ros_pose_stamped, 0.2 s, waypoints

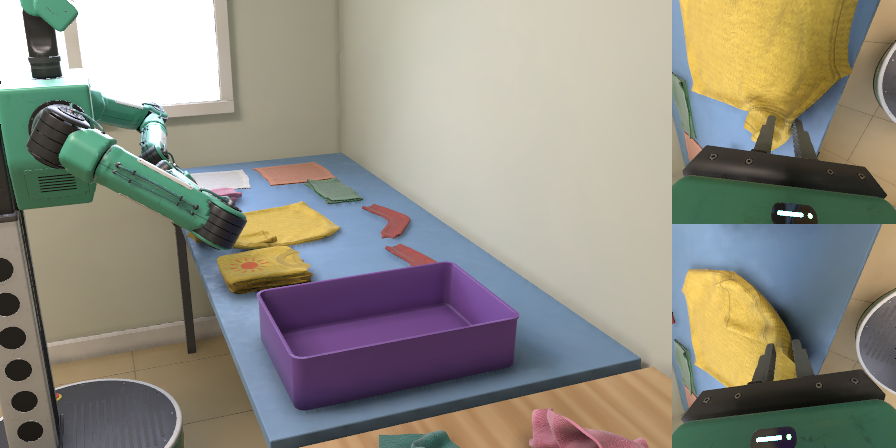R 412 -15 41, 53 0 -85, -79 -37 -49, 25. L 411 175 43, 55 1 -84, -84 -1 -55, 26. Base. Camera 166 -1900 740, 30 89 -34, 95 -32 -2
right_pose: {position: {x: 0.4124, y: -0.0155, z: 0.0415}, orientation: {x: -0.798, y: 0.537, z: -0.227, w: 0.154}}
right_gripper: {position: 0.0252}
left_pose: {position: {x: 0.4105, y: 0.1754, z: 0.0430}, orientation: {x: -0.682, y: 0.673, z: -0.200, w: 0.204}}
left_gripper: {position: 0.0259}
base: {forward: 0.0000, left: 0.0000, turn_left: 0.000}

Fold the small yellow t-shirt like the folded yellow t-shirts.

right_pose: {position: {x: 0.4087, y: -0.0154, z: 0.0434}, orientation: {x: -0.805, y: 0.533, z: -0.216, w: 0.145}}
right_gripper: {position: 0.0303}
left_pose: {position: {x: 0.4072, y: 0.1754, z: 0.0443}, orientation: {x: -0.684, y: 0.676, z: -0.190, w: 0.195}}
base: {forward: 0.0001, left: 0.0000, turn_left: 0.000}
